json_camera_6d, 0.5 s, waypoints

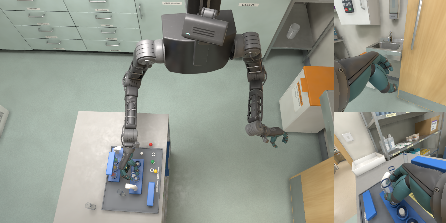R -184 350 1451, 47 82 32, -80 55 -25, 24, tips 15 26 124, 23 65 126, 6 66 125, -11 43 55. L 645 183 1518, 43 72 54, -84 54 -4, 41, tips 15 -19 124, 24 -75 125, 6 -75 125, -10 -40 66. Camera 1570, -3 -42 -91
{"right": {"position": [-0.184, 0.350, 1.451], "rotation": [0.377, 0.137, -0.916, -0.796, 0.553, -0.245], "gripper": 0.024, "thumb": [0.015, 0.026, 0.124], "index": [0.023, 0.065, 0.126], "middle": [0.006, 0.066, 0.125], "ring": [-0.011, 0.043, 0.055]}, "left": {"position": [0.645, 0.183, 1.518], "rotation": [0.318, 0.438, -0.841, -0.844, 0.535, -0.041], "gripper": 0.041, "thumb": [0.015, -0.019, 0.124], "index": [0.024, -0.075, 0.125], "middle": [0.006, -0.075, 0.125], "ring": [-0.010, -0.040, 0.066]}}

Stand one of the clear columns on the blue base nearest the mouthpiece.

{"right": {"position": [-0.183, 0.351, 1.454], "rotation": [0.378, 0.137, -0.916, -0.796, 0.553, -0.245], "gripper": 0.010, "thumb": [0.015, 0.034, 0.123], "index": [0.023, 0.060, 0.125], "middle": [0.006, 0.061, 0.124], "ring": [-0.011, 0.043, 0.055]}, "left": {"position": [0.645, 0.183, 1.518], "rotation": [0.319, 0.438, -0.841, -0.844, 0.535, -0.041], "gripper": 0.041, "thumb": [0.016, -0.018, 0.124], "index": [0.024, -0.076, 0.125], "middle": [0.006, -0.075, 0.125], "ring": [-0.010, -0.040, 0.065]}}
